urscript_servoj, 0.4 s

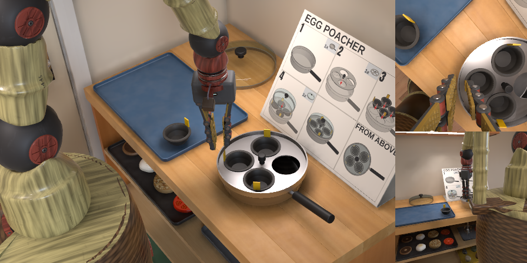R joints -23 11 38 108 -1 22 -40, 443 170 110, 1 0 -100, 89 -46 1, 18. Torso joints 367. Camera 63 -912 1125, 22 72 -65, 93 -36 -9
servoj([-0.3937, 0.1918, 0.6623, 1.8868, -0.0112, 0.3834, -0.6906])
rq_move(220)
set_torso([0.367])

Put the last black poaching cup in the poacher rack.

servoj([-0.5243, 0.2260, 0.6498, 1.8428, -0.0103, 0.4094, -0.8602])
